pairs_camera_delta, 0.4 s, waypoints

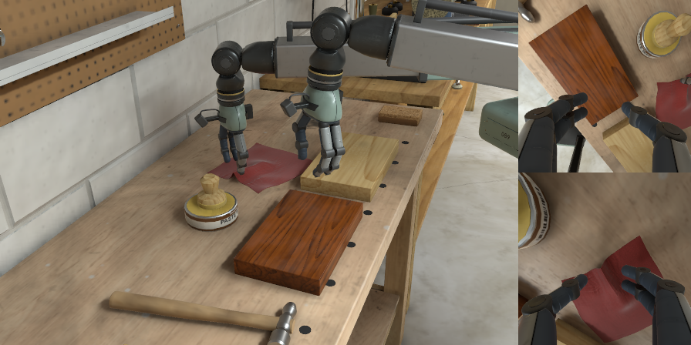R -53 -25 1260, 5 87 49, -36 -44 82, 47, tips 0 -33 145, 12 32 146, -12 32 146. L 99 -23 1015, -8 87 49, -50 -46 74, 48, tips 0 33 146, 12 -32 147, -12 -32 147. Camera 615, -5 -88 -47

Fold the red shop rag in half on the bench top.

R: position x=-5 y=+2 z=-3 rotation rx=+1.9 ry=+26.9 rz=+15.0 grip=+1 thumb thumb_x=+0 thumb_y=+0 thumb_z=+0 index index_x=+0 index_y=+0 index_z=+0 middle middle_x=+0 middle_y=+0 middle_z=+0 | L: position x=+0 y=+0 z=+0 grip=+1 thumb thumb_x=+0 thumb_y=+0 thumb_z=+0 middle middle_x=+0 middle_y=+0 middle_z=+0
